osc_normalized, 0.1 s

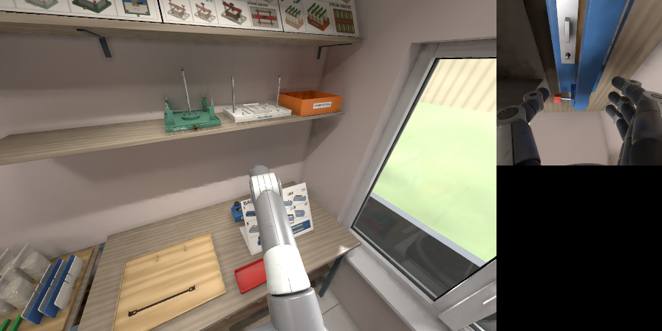R 800 -272 102, 15 -45 -88, 98 16 9, 111, tips 0 -68 176, 30 66 178, 0 66 178, -30 66 178. Base. Camera 26 131 885, 81 -25 -53, -29 -96 0

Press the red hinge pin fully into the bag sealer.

[0.005, -0.041, -0.006, 0.000, 0.000, 0.000, -0.46, 0.000, 0.000, 0.000, 0.000, 0.000, 0.000, 0.000, 0.000, 0.000, 0.000, 0.000, 0.000, 0.000, 0.000, 0.000]
